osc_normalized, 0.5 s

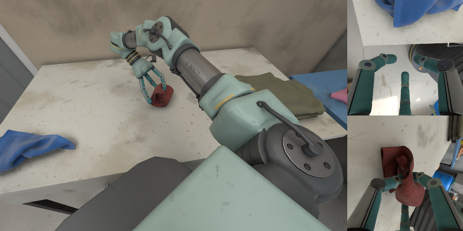R 501 -346 830, -68 -23 -69, -73 29 62, 55, tips 0 -9 146, 15 11 150, -70 40 147. L 491 297 897, 0 -25 -97, -1 -97 25, 39, tips 0 28 146, 24 -14 147, -24 -14 146. Base. Head -42 50. Camera 84 -50 1260, 47 -43 -77, -67 -74 0

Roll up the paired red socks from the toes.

[0.097, 0.027, -0.025, 0.030, -0.090, -0.001, 0.42, 0.000, 0.000, 0.000, 0.000, 0.000, 0.000, 0.000, 0.000, 0.000, 0.000, 0.000, 0.000, 0.000, 0.000, 0.000, 0.45, 0.000, 0.000, 0.000, 0.000, 0.000, 0.000, 0.000, 0.000, 0.000, 0.000, 0.000, 0.000, 0.000, 0.000]
